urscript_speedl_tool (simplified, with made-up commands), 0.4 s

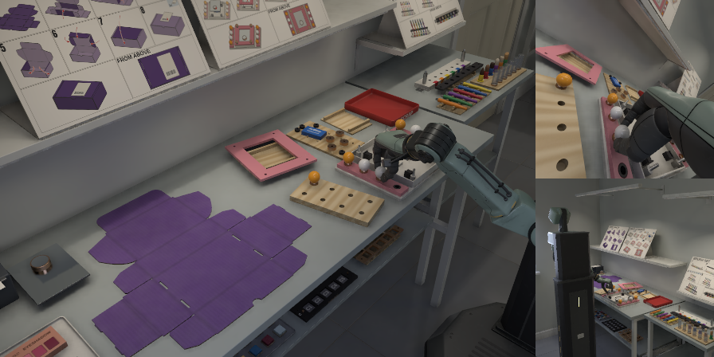R 288 771 1151, -7 96 27, -25 -28 93, 12, tips 20 34 148, 21 76 150, 8 54 76, -13 52 67. Base. Camera 1623, -1 57 82, 100 2 0

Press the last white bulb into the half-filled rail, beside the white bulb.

speedl(in_tool([-0.007, 0.001, 0.002, 0.00, -0.02, 0.01]), a=5)
rq_move(222)
set_thumb([-0.004, -0.051, 0.013])
set_index([-0.008, 0.049, 0.014])
set_middle([0.000, 0.000, 0.000])
set_ring([0.000, 0.000, 0.000])
set_base([0.000, 0.000, 0.000])
